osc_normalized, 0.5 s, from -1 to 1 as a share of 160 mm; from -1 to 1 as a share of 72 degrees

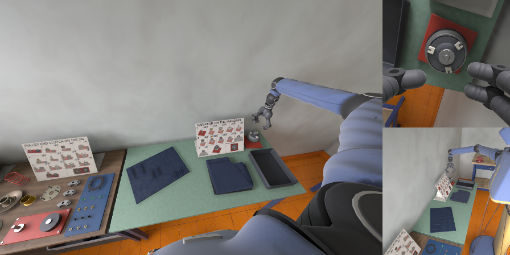R 726 -809 1004, 0 -1 -100, 100 7 0, 50, tips 0 -37 160, 15 36 161, -15 35 161. Base. Camera 135 -35 1735, 69 -21 -69, -29 -96 -1

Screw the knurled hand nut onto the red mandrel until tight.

[0.007, -0.002, 0.067, 0.000, 0.000, 0.000, 0.34, 0.000, 0.000, 0.000, 0.000, 0.000, 0.000, 0.000, 0.000, 0.000, 0.000, 0.000, 0.000]
